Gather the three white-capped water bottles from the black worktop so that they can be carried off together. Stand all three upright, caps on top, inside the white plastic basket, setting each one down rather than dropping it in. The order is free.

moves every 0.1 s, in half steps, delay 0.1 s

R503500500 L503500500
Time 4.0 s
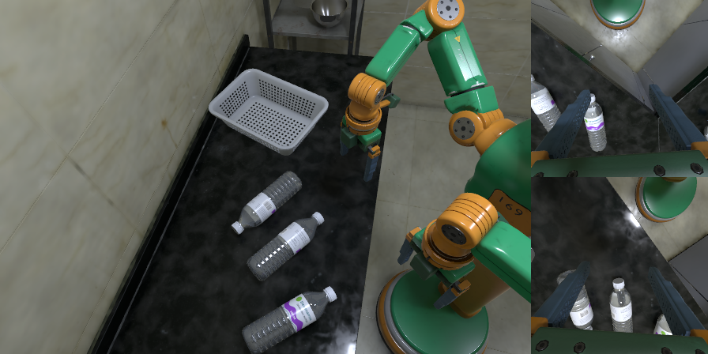C556 R536685379500600500549500413080e573614412 L553670303501600499549499413080e591620270

R503504500 L503506500
R503518500e497518500 L504520498e499520501
R504536498e499536499 L504536498e500536500
R503544497e500546500 L503544500e499546501
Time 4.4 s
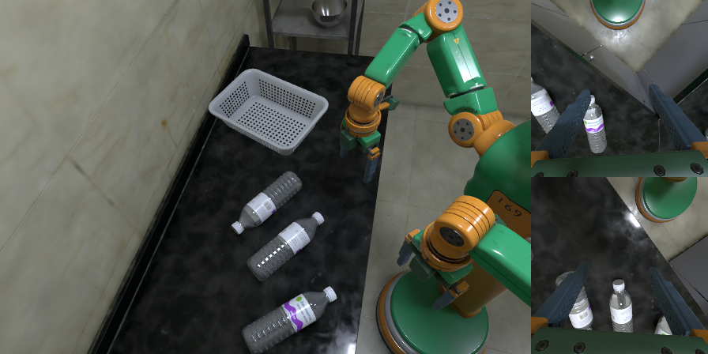C556 R536689379500600500549500413080e573617412 L553675303501600499549499413080e591624270

R501542499e499546501 L503542500e499544501
R503534500e500540500 L503534500e500538503
R503518500e501524499 L504518498e500522503
hold
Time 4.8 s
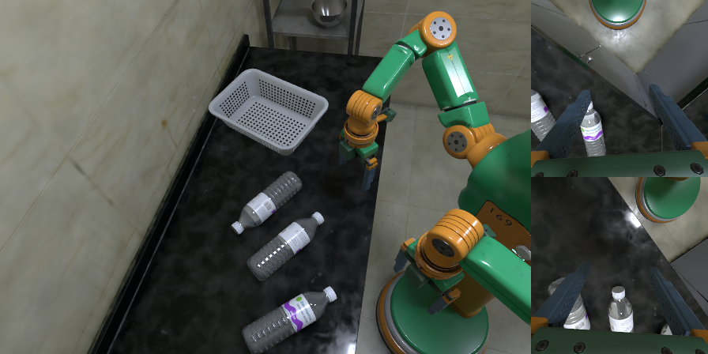C556 R536696379500600500549500413080e573625412 L553682303501600499549499413080e591631270

hold
hold
L501502499
hold
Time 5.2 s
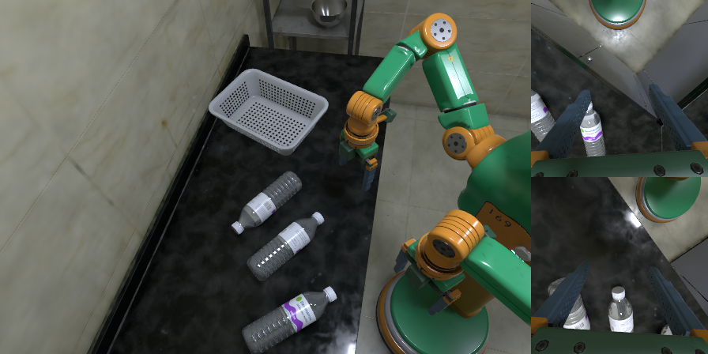C556 R536696379500600500549500413080e573625412 L553681303501600499549499413080e591631270

R497498494500498503500
R490496488497498506500
R475492477496496510500
R460492464495494514500
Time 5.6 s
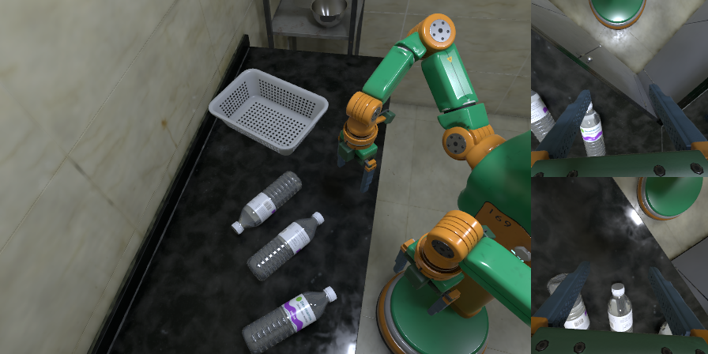C556 R533695377496600499551501414080e572625412 L553682303501600499549499413080e591631270

R445496453495492517500
R436502448495490520500
R429508441493490521500e455492463 L503500500
R426514438492490523500
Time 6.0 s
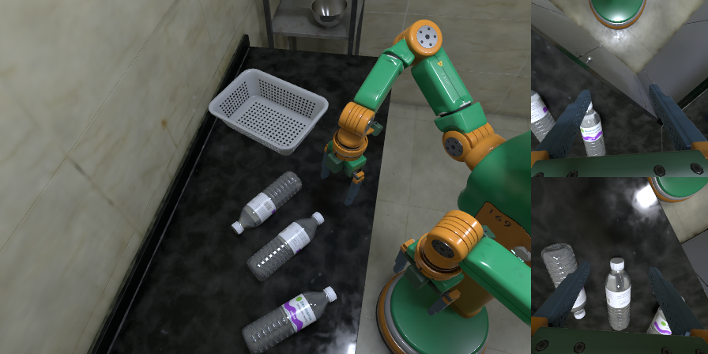C556 R520695366484599495556505417080e563624406 L553682303501600499549499413080e591631270

R426520438492490523500
R425526440492490523500
R429530444493490521500
R435532449493490521500
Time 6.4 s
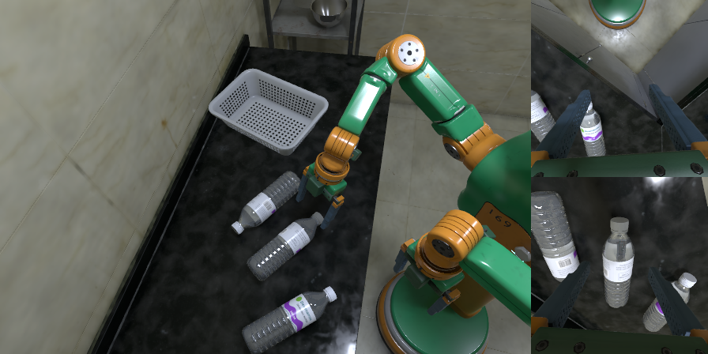C556 R505701353472595489561509421080e553625396 L553682303501600499549499413080e591631270

R451526459495492517500e467520471
R468518472496494513500e476520485
R483508486e487512493
Re497504497
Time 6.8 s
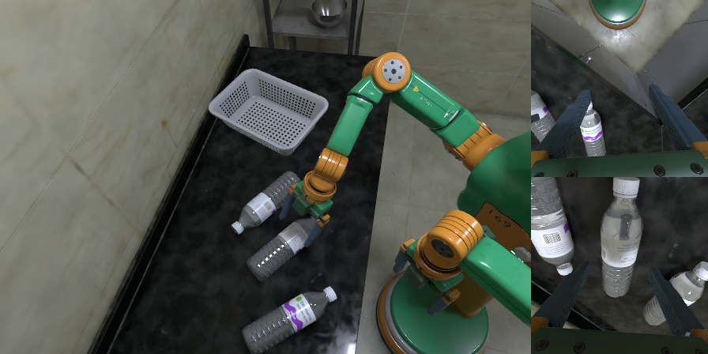C556 R497705347465592486563512423080e547628391 L553682303501600499549499413080e591631270

hold
R503498500499500501500
hold
hold
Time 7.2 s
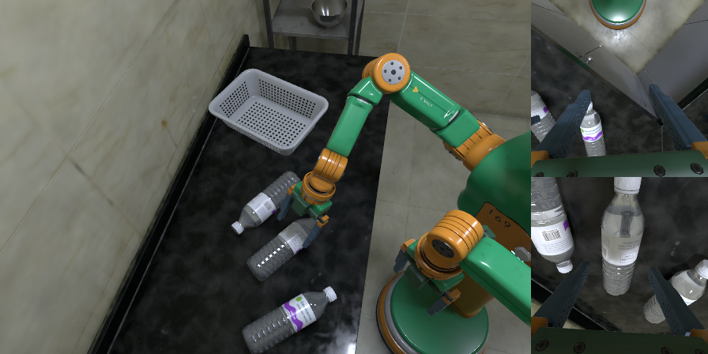C556 R497705347464592485563512423080e548628392 L553682303501600499549499413080e591631271

R500508497
R496518496
R487534493e479526491
R481548491e471536484
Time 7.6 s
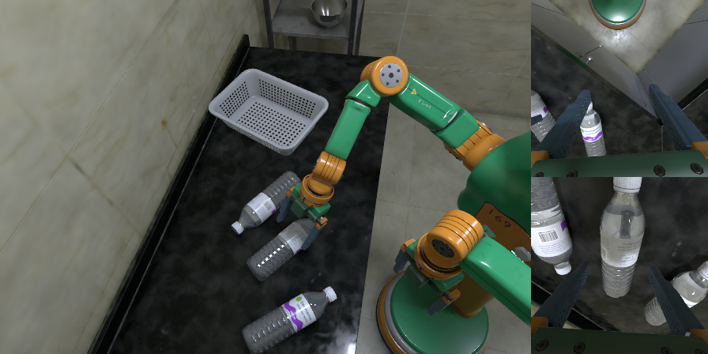C556 R495709346464592485563512423080e545630390 L553682303501600499549499413080e591631270

R479556491
R479554491
R483548492
R487538493
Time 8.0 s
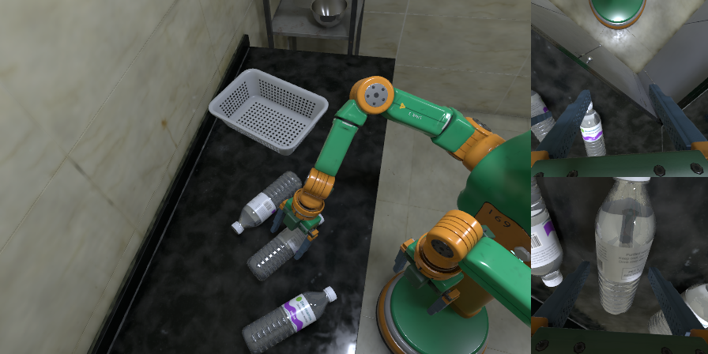C556 R490721344464592485563512423080e540637385 L553682303501600499549499413080e591631270

R491526495
R497516497
R500508497
hold
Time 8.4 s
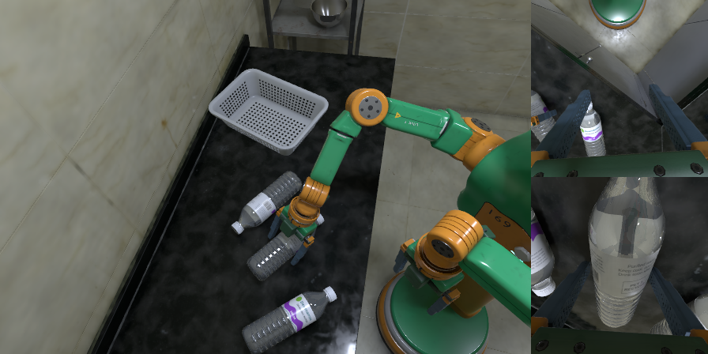C556 R488725343464592485563512423080e539640383 L553682303501600499549499413080e591631270

R503500500501498501500
R503498500501498501465
hold
hold
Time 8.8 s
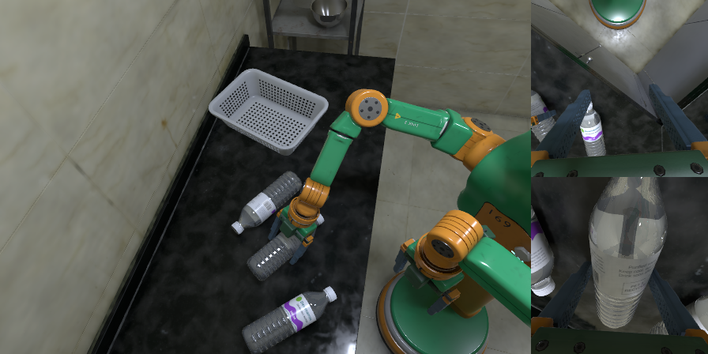C556 R488725343464592485563512424064e539640383 L553682303501600499549499413080e591631270

hold
hold
hold
hold
hold
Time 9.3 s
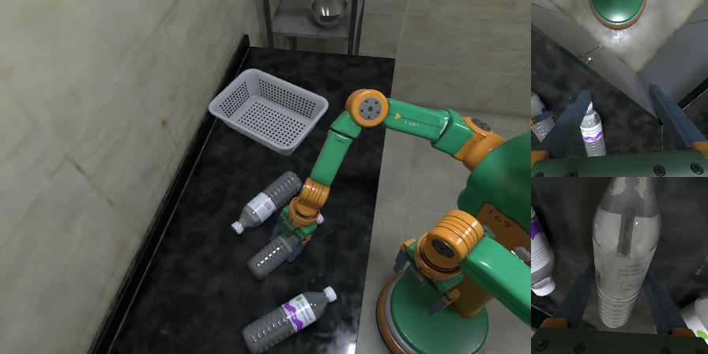C556 R488725343464592485563512424057e539640383 L553682303501600499549499413080e591631270

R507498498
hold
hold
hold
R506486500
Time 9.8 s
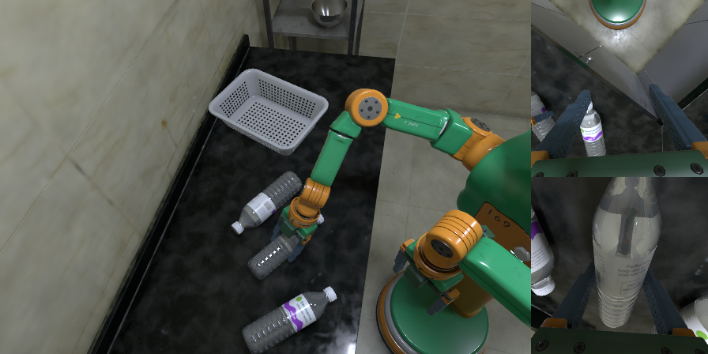C556 R489725343464592485563513424057e539639382 L553682303501600499549499413080e591631270

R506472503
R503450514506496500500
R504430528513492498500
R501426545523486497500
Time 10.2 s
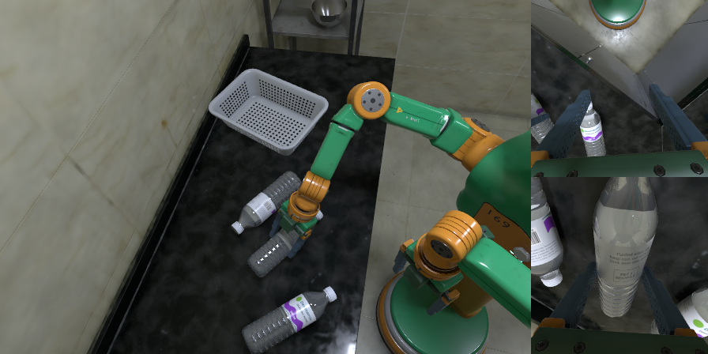C556 R489716346465593487566515426061e541636386 L553682303501600499549499413080e591631270

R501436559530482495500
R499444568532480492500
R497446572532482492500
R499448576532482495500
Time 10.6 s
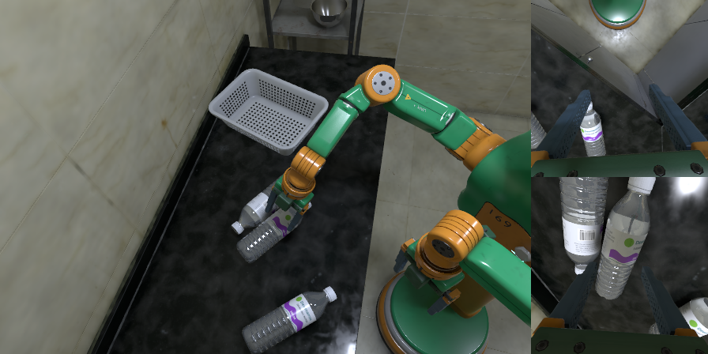C556 R488703359470595502576525440045e544632390 L553682303501600499549499413080e591631270

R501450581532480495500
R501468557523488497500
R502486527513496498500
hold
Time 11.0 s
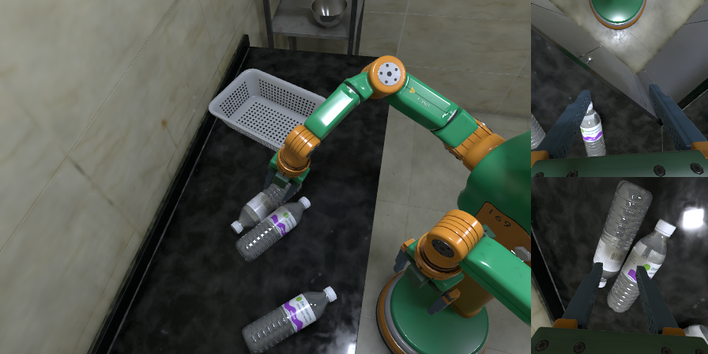C556 R488696371471595513582532452045e546630392 L553681303501600499549499413080e591631270

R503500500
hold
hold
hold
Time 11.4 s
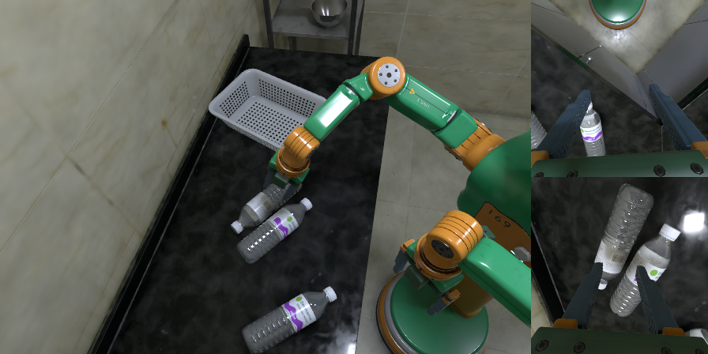C556 R488697371471595514582532452045e546630391 L553682303501600499549499413080e591631270

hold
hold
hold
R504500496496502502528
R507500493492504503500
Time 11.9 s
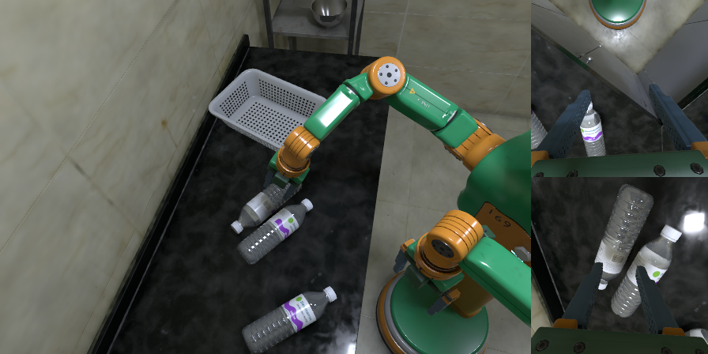C556 R488697370471595514582532452045e546630392 L553682303501600499549499413080e591631270

R508504488486506503500
R510506484479508505500
R509510479475510506500
R509514479472512506500
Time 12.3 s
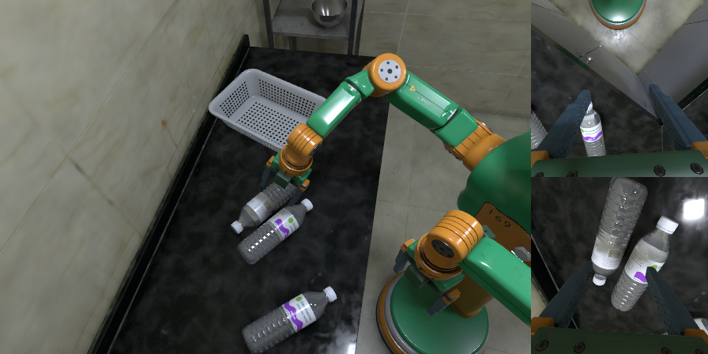C556 R489698368469595504578528444073e548632397 L553682303501600499549499413080e591631270

R508516477472512506500
R509518476472512506500
R509520476473512505500
R509520476472512506500
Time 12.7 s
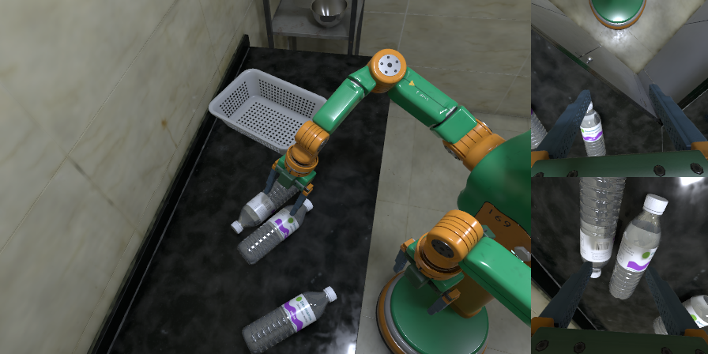C556 R490701363464593489571519433073e550636403 L553682303501600499549499413080e591631270

R508518477475510506500
R507516479478510506500
R504512484482508505500
R504508490487504502500
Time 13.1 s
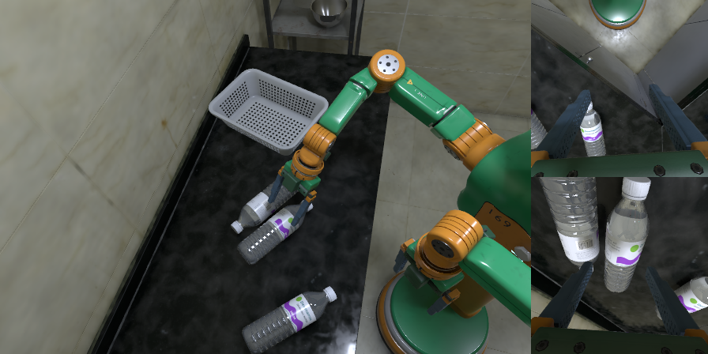C556 R490705359459588476565510425073e552641408 L553682303501600499549499413080e591631270

R504504496494502500500
hold
hold
R504498498
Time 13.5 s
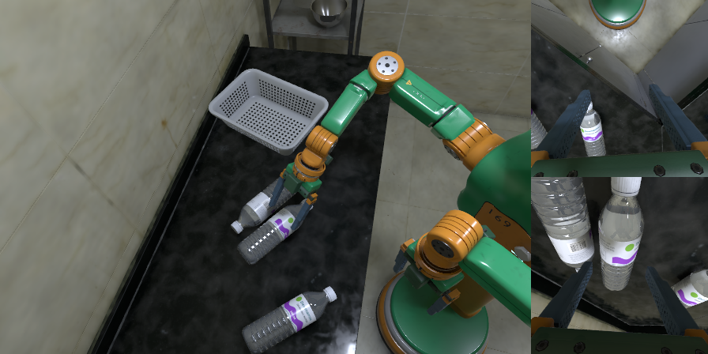C556 R490706358458587473564507423073e552642408 L553682303501600499549499413080e591631270

hold
R501500499
R497510497
R493522496
R484540490500500503500
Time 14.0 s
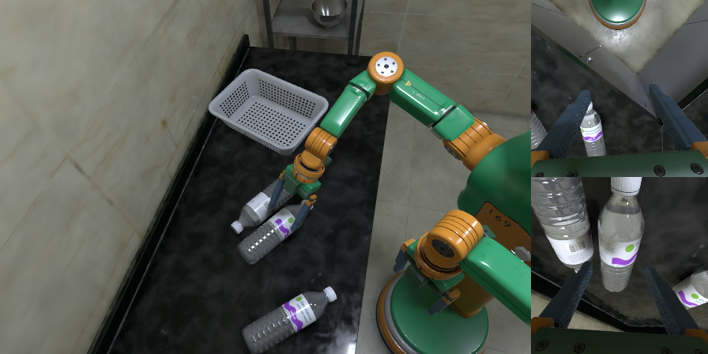C556 R489708357458587473564507423073e551641407 L553682303501600499549499413080e591631270

R477552486
R477552486
R478548488
R483538489
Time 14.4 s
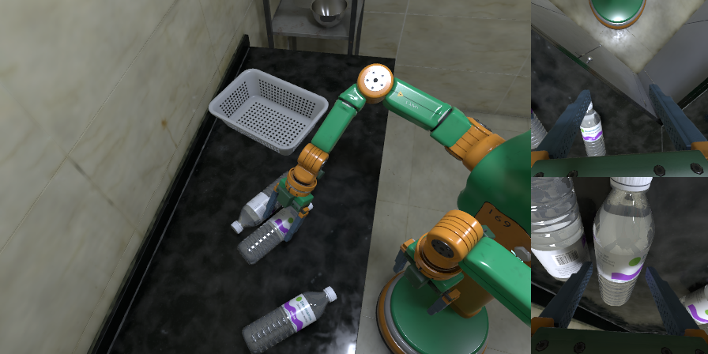C556 R484720354458586473564507423073e544643399 L553682303501600499549499413080e591631270

R487530490
R493522493
R496512496
R499504499
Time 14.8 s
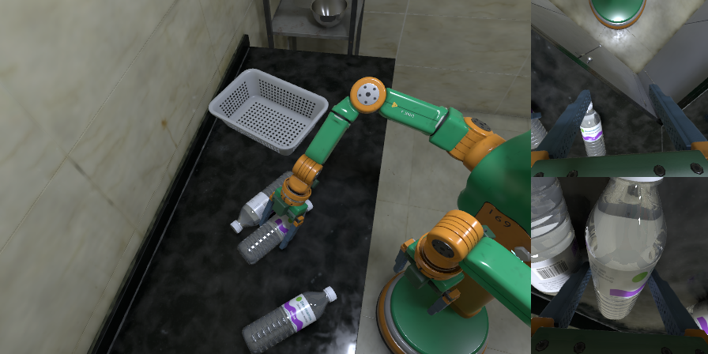C556 R481725353458586472564507423073e542645395 L553682303501600499549499413080e591631270

hold
hold
R503500500500500500472
hold
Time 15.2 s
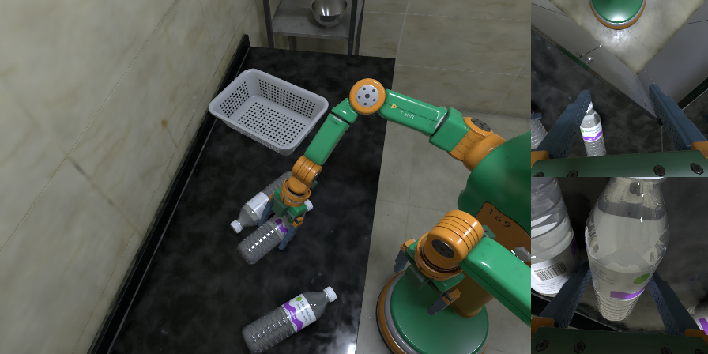C556 R481725353458586472564507423065e541646395 L553682303501600499549499413080e591631270

R503498500
hold
hold
hold
R503486500501500501500
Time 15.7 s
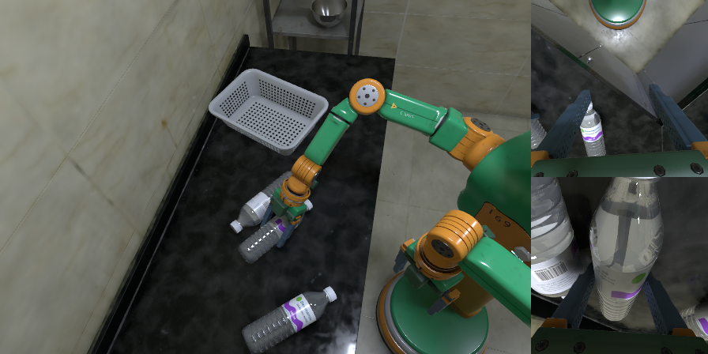C556 R481725353458586472564507423057e541646395 L553682303501600499549499413080e591631270

R504472501
R504450510507496501500
R506432525514490500500
R505424541523484499500
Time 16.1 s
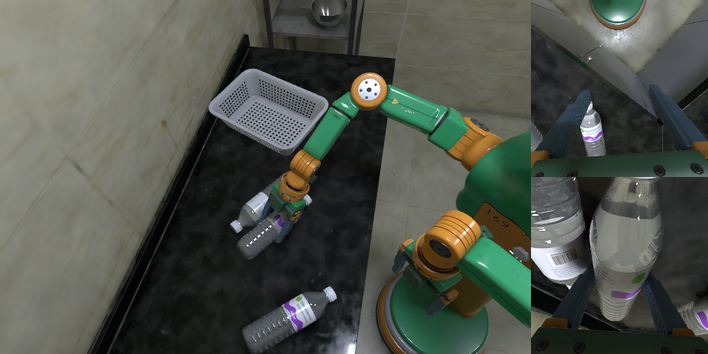C556 R481717356459588476567511426057e544642398 L553682303501600499549499413080e591631270

R503428552527480498500
R501434559530478498500
R502438565532478498500
R502444571532480498500
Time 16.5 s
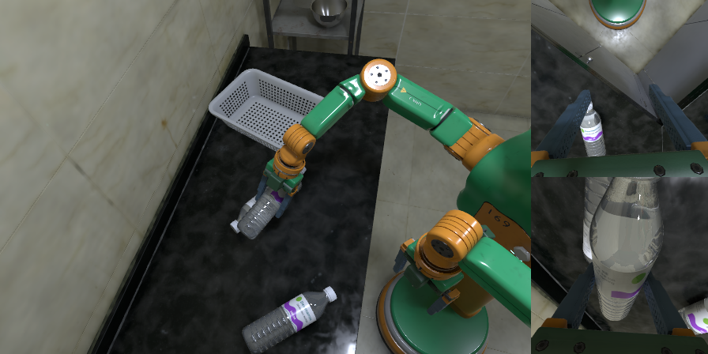C556 R481703368464593489578523441057e547638401 L553682303501600499549499413080e591631270

R502448574532478498500
R502452576534478499500
R502454579534478499500
R503458581532478498500
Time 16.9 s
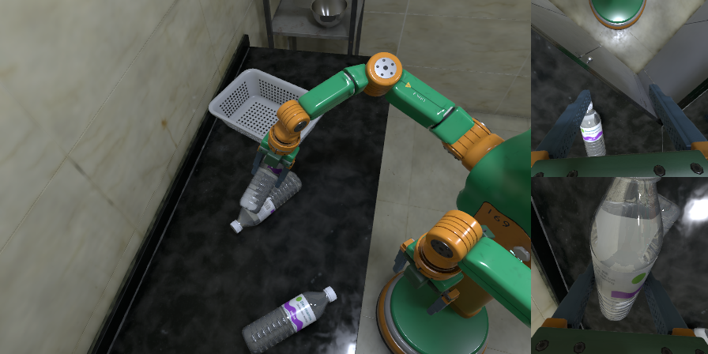C556 R481694384466594505586533461057e549636401 L553682303501600499549499413080e591631270

R503462583532478498500
R502464585532478498500
R501468586534478499500
R501470586534478499500
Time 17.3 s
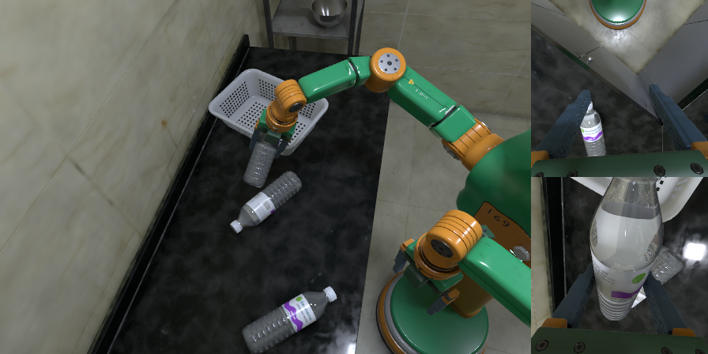C556 R480688402466592520591538483057e551635403 L553682303501600499549499413080e591631270

R502472588534478499500
R501476586534476496500
R502478588534476496500
R501480586532478498500
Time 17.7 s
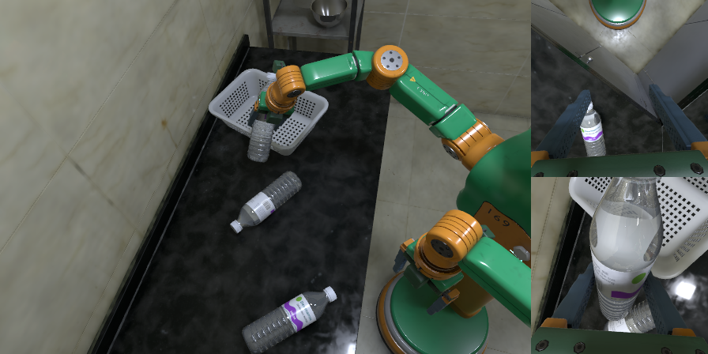C556 R479684420463586535593536507057e553636406 L553682303501600499549499413080e591631270

R501480586534478499500
R501484583534478499500
R501486581535476498500
R500486578534476496500
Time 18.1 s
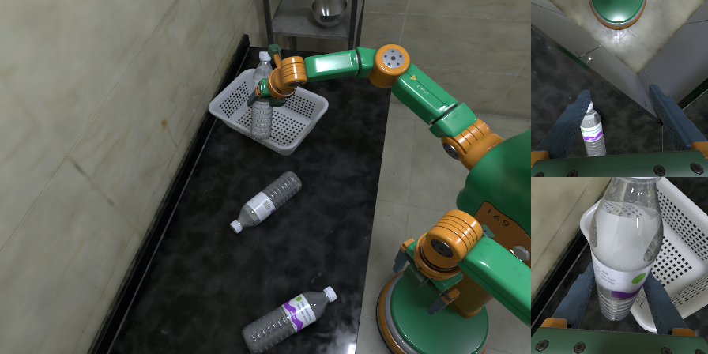C556 R478682438458577547590531530057e555640410 L553682303501600499549499413080e591631270

R500486578534476496500
R502488576532478498500
R502488574534478499500
R502488568534476499500
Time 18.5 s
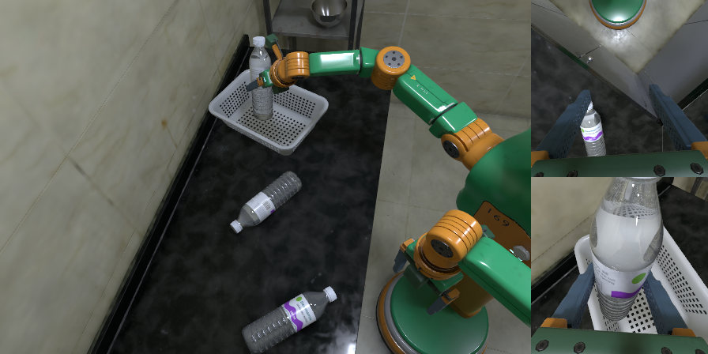C556 R477680455451566556584520550057e558645414 L553682303501600499549499413080e591631270

R502490562532476498500
R503492558531478496500
R504490554531480496500
R505490538524484498500
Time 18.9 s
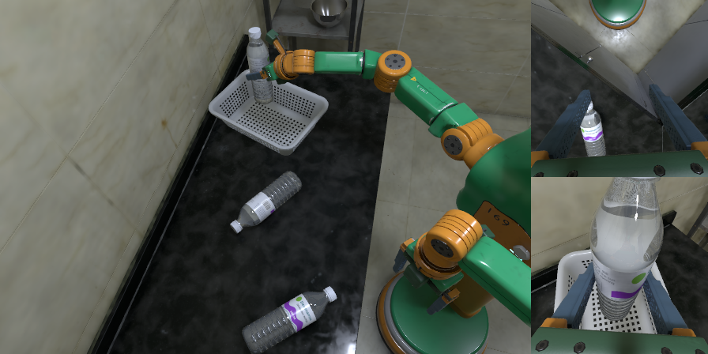C556 R475680468443554561575505566057e560649417 L553682303501600499549499413080e591631270

R506490522517488500500
R507490510
hold
hold
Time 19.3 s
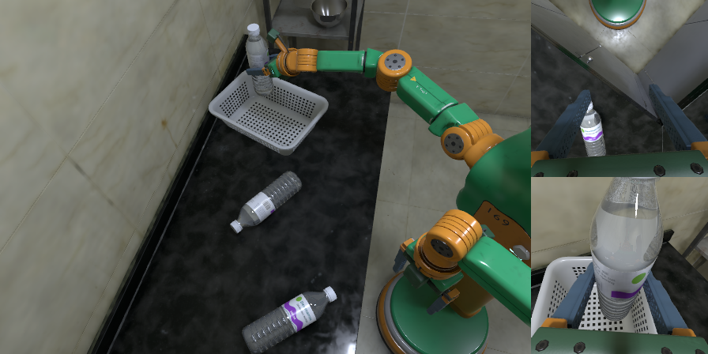C556 R475679472440550562572500570057e560649417 L553682303501600499549499413080e591631270

hold
R508496497501500501500
hold
hold
Re497516503
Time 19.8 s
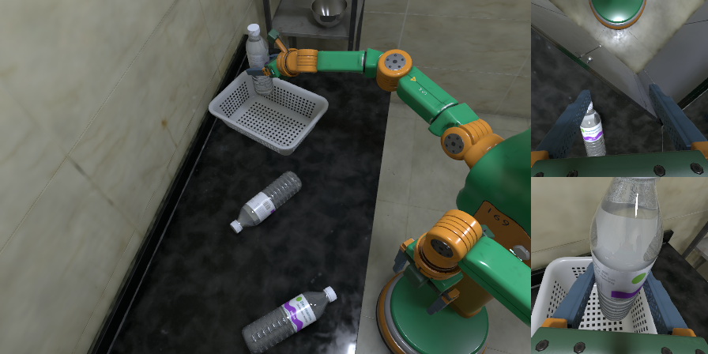C556 R475679472440550562572500570057e561649417 L553682303501600499549499413080e591631270

R507494496
R500500494
R494512494
R490534496
